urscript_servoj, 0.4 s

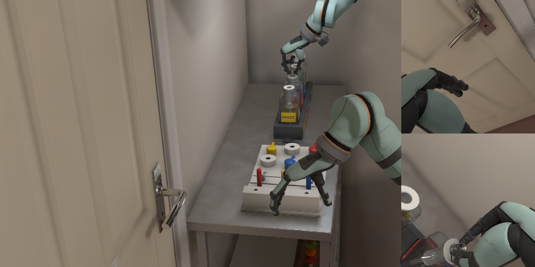R joints 45 107 -69 120 61 -46 81, 393 -478 163, -2 -8 -100, 97 -26 0, 3, tips 13 27 104, 13 49 105, 5 37 58. L joints 27 27 2 114 65 -127 64, 491 291 191, 0 1 -100, -100 -9 0, 81, tips 13 10 103, 18 -89 104, 3 -89 105. Torso joints 339. Base. Camera 649 1265 828, 2 -90 -44, -100 2 -7
servoj([0.7789, 1.8692, -1.2094, 2.0912, 1.0617, -0.8082, 1.4099]) # right
rq_move(244) # right
set_thumb([0.013, 0.027, 0.104]) # right
set_index([0.013, 0.049, 0.105]) # right
set_middle([0.005, 0.037, 0.058]) # right
servoj([0.4791, 0.4748, 0.0283, 1.9955, 1.1417, -2.2081, 1.1214]) # left
rq_move(0) # left
set_thumb([0.013, 0.010, 0.103]) # left
set_index([0.018, -0.089, 0.104]) # left
set_middle([0.003, -0.089, 0.105]) # left
set_torso([0.339])
set_base([0.000, 0.000, 0.0000])

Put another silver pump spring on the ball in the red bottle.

servoj([0.7781, 1.8682, -1.2097, 2.0878, 1.0597, -0.8063, 1.4093]) # right
rq_move(231) # right
set_thumb([0.013, 0.024, 0.104]) # right
set_index([0.013, 0.052, 0.105]) # right
set_base([0.000, 0.000, 0.0001])
